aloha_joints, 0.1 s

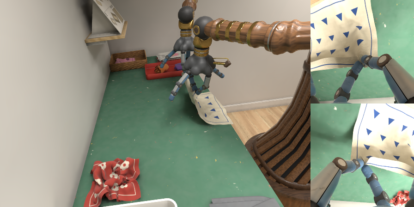R joints 38 86 -115 100 81 -58 -1, 675 -132 181, 6 13 -99, 42 90 14, 0, tips 0 -9 178, 140 0 161, 0 11 178, -141 0 161. L joints 42 66 -96 101 65 -80 -3, 671 111 180, 6 -12 -99, -45 88 -14, 0, tips 0 10 179, 153 0 151, 2 -9 175, -140 0 160. Torso joints 482. Base. Camera 869 934 644, 0 -85 -52, -99 7 -10
[0.740, 1.145, -1.682, 1.754, 1.137, -1.404, -0.054, 0.00, 0.000, 0.010, 0.179, 0.153, 0.000, 0.151, 0.002, -0.009, 0.175, -0.140, 0.000, 0.160, 0.671, 1.509, -2.002, 1.749, 1.420, -1.019, -0.010, 0.00, 0.000, -0.009, 0.178, 0.140, 0.000, 0.161, 0.000, 0.011, 0.178, -0.141, 0.000, 0.161, 0.482, 0.000, 0.000, 0.000]

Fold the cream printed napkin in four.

[0.735, 1.141, -1.682, 1.734, 1.132, -1.394, -0.066, 0.00, 0.000, 0.005, 0.176, 0.153, 0.000, 0.150, 0.001, 0.000, 0.170, -0.140, 0.000, 0.160, 0.665, 1.500, -2.005, 1.731, 1.415, -1.013, -0.017, 0.00, 0.000, -0.005, 0.176, 0.141, 0.000, 0.160, 0.000, -0.001, 0.171, -0.140, 0.000, 0.161, 0.482, 0.000, 0.000, 0.000]
